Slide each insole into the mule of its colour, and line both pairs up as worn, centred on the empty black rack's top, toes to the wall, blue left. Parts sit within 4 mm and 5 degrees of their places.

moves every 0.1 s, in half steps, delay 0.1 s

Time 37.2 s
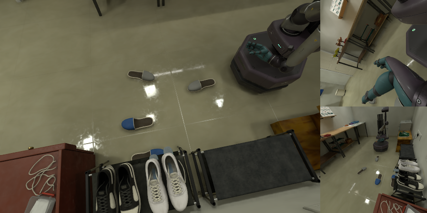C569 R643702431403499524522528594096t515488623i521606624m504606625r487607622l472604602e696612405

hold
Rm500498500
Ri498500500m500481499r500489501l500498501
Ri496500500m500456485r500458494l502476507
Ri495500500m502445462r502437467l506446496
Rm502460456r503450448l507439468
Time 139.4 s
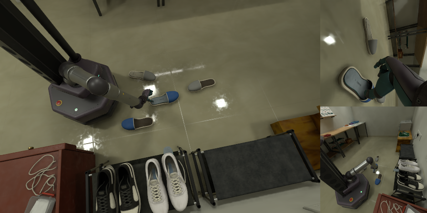C569 R474795389555582514476499597051t515502624i515592625m506544574r490540566l479539559e416672348

R486478475500514498500t500492500i500508500
R471456448501528496500
R458438421501540494500e411444433
R450434409501544494500e395444430
R447434403501546492500
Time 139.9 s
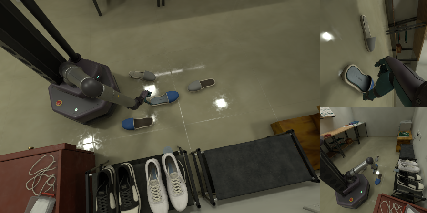C569 R470789382558581507489499599063t515494624i514600625m506544574r490540566l479539559e409666342

R443436400499546492500
R442440398499546492500
R442444396497546493500
R440450393497546493500
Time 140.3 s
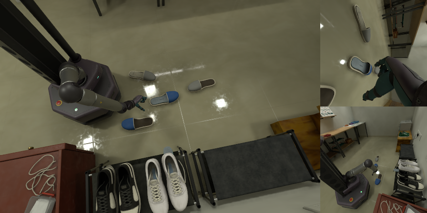C569 R461778364562578491516499599063t515494624i515600625m506544574r490540566l479539559e389657331

R440454393497546493500e399462483
R439458391497546493500e404466490
R439462389497544493500e413468498
R442468387495544495500e426470505
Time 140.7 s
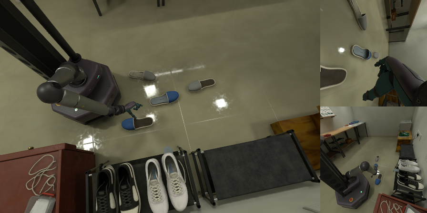C569 R451769345560576473543499590063t515494624i515600625m506544574r490540566l479539559e371650328

R442472385495544495500
R442476385495544495500
R442480384495544495500
R443484382495544495500
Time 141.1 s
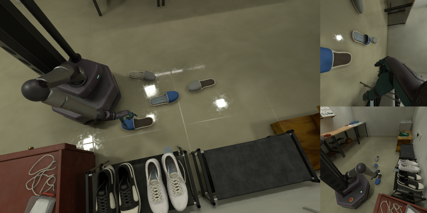C569 R440764325553573456565499576063t515494624i515600625m506544574r490540566l479539559e359645329

R445488382493544495500
R445494380493544495500e471502495
R447500380492544497500e475508491
R449504379494542497500
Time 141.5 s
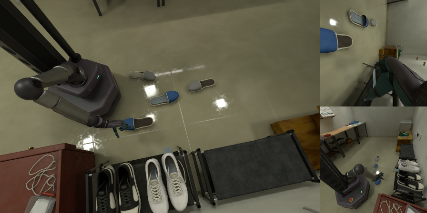C569 R430762304541570442582499557063t515494624i515600625m506544574r490540566l479539559e354644330

R451508379494542499500
R454512377492542499500
R456518378492542499500
R460524377492542499500
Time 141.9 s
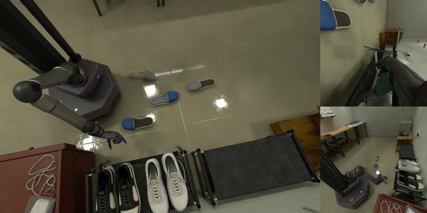C569 R421763282526567431594499534063t515494624i515600625m506544574r490540566l479539559e352647327

R461526379492540499500
R468526390494536499500e522540471
R474524410494530499500e519536475
R486516444496520499500e515526484
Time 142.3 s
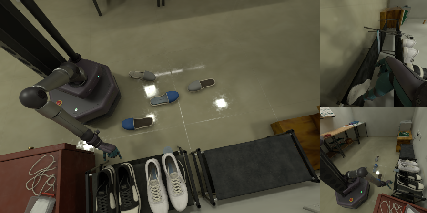C569 R413768261509564424599499511063t515494624i515600625m506544574r490540566l479539559e355653322

R493508474
R499500494
hold
hold
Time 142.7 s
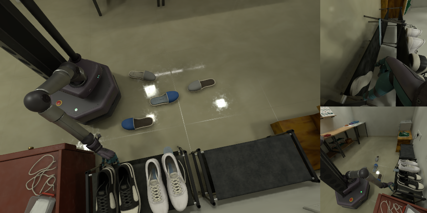C569 R411770253502563423600499502063t515494624i515600625m506544574r490540566l479539559e357656320

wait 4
R502510478494500501500
R504524454487498502500
R506536436484498501500
R505540430484498501500
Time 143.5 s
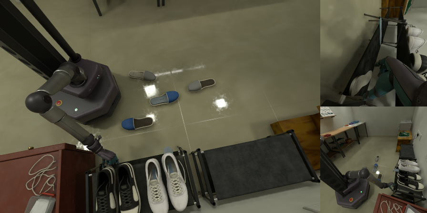C569 R412772250502561421600500503063t515494624i515600625m506544574r490540566l479539559e358659319

R503542427488500500500
R503544427
R502538445
R500528467498500500500
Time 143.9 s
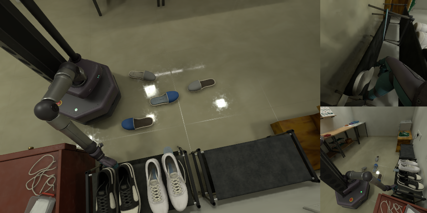C569 R413779238502555416600500503063t515494624i515600625m506544574r490540566l479539559e360671313

R500516490
R498506498
hold
Rt501506500i501494500
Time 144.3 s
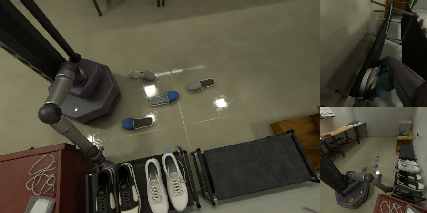C569 R413783233503554416600500503063t514494624i514600625m506544574r490540566l479539559e360676312

Rt501512500i501488500
Rt501512500i501488500
Rt501512500i501488500
Rt502501500i501498500
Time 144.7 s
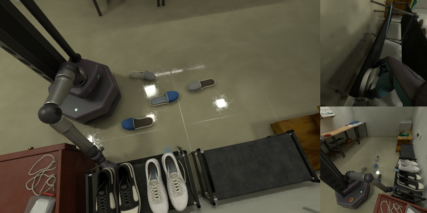C569 R413783233503554416600500503050t514503624i514591625m506544574r490540566l479539559e360676312

Rt502502501i501497501m500500498r500500498l500500499
R501500504502502500500m500500497r500500497l500500498
R515500519508504501500t502506500i501494500m500500497l500500497e506490503
R528498538514508501500m500500497r500500497
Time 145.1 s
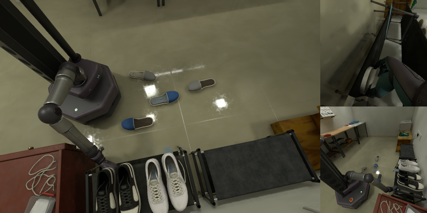C569 R413783233503554416600500503045t513506625i514588626m506544572r490540565l479539558e360676312

R539498552520510500500
R544498559522512500500t502504500i501496500m500500498r500501498l500501499
R546498559524512500500t502505500i501496500
R546498559524512500500
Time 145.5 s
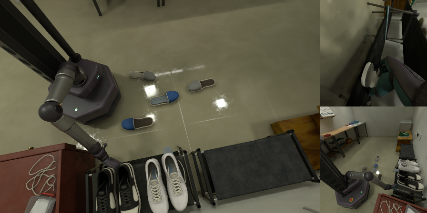C569 R418782240498562421600500498037t513511624i514582625m506544569r490540562l478540556e364671314

R546498559525512498500t502505500i501497500
R544500559523512498500
R544500559523512498500
R540500556523510498500i501497500
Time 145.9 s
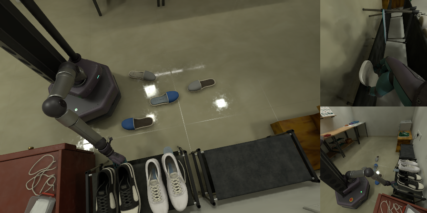C569 R426782250494572431600500491034t513513624i514580625m506544569r490541561l478540555e371666318

R529500542t501501500i501499500
R516502525510504500500t500499500i500502500
Rt500496500i500504500
Rt500494500i500506500
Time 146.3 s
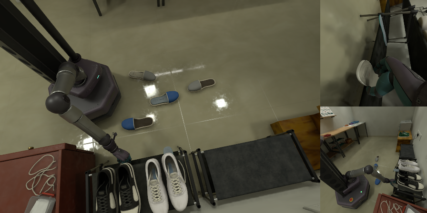C569 R431782257491578438599500486035t513512624i513580625m506544569r490541561l478540555e376663321

Rt502482500i502519500m500500503r500500502l500500502
Ri503523499m500500504r500499503l501499503
Ri504521498m500500504r500499503
Ri504512498m500500503r500500502l501499502
